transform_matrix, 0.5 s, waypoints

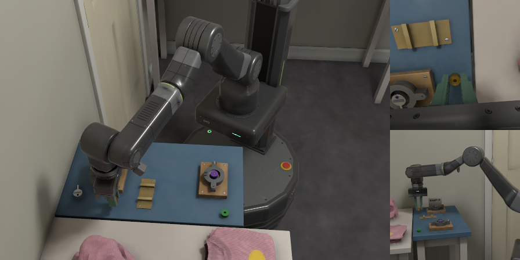R 733 -25 823, 0 0 -100, 89 46 0, 17. Base. Camera 1190 514 1792, -58 -37 -72, -53 85 0
matrix: -0.458 0.889 -0.001 0.733 0.889 0.458 -0.001 -0.025 0.000 -0.002 -1.000 0.823; gripper: 0.017
base: 0.000 0.000 0.000

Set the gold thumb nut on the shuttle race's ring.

matrix: -0.742 0.671 0.001 0.654 0.671 0.742 -0.002 0.026 -0.002 -0.001 -1.000 0.858; gripper: 0.012
